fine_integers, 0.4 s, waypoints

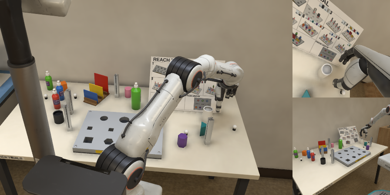R 818 -250 883, 1 0 -100, 100 4 1, 77, tips 22 17 177, 34 116 178, 9 115 178, -14 57 94, -31 56 85. Base. Camera -478 -236 1736, 80 24 -56, 30 -95 2
81817,-24968,88341,21686,22678,90,7687,2155,1727,17687,3360,11552,17822,863,11536,17803,-1402,5673,9404,-3055,5553,8505,0,0,0

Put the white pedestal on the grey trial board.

80309,-20336,88921,19621,24416,69,7709,2169,1701,17688,3431,11555,17822,862,11549,17804,-1346,5679,9359,-3025,5554,8518,0,0,0
